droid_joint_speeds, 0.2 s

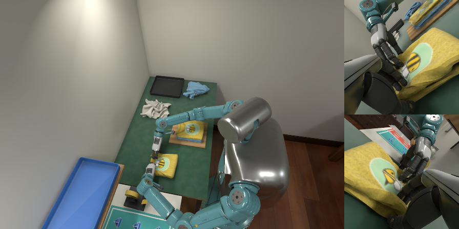R joints 55 23 -45 75 83 -65 -54, 554 -64 20, 4 21 -98, 17 96 22, 33, tips 15 23 124, 21 71 125, 4 71 125. L joints 55 24 -47 76 83 -63 -53, 552 59 20, 4 -21 -98, -17 96 -22, 32, tips 15 -23 124, 21 -70 125, 4 -71 125. Torso joints 246. Base. Camera 291 481 1195, 15 -60 -78, -98 -18 -5

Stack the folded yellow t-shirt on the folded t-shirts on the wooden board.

[-0.03, 0.00, 0.03, -0.01, 0.05, 0.02, -0.06, 0.68, 0.002, 0.013, -0.003, 0.000, -0.006, 0.000, 0.000, -0.005, 0.000, -0.03, 0.00, 0.03, 0.00, 0.04, 0.02, -0.04, 0.70, 0.001, -0.022, -0.003, 0.000, 0.018, -0.003, 0.000, 0.010, -0.002, 0.000, 0.000, 0.000, 0.00]
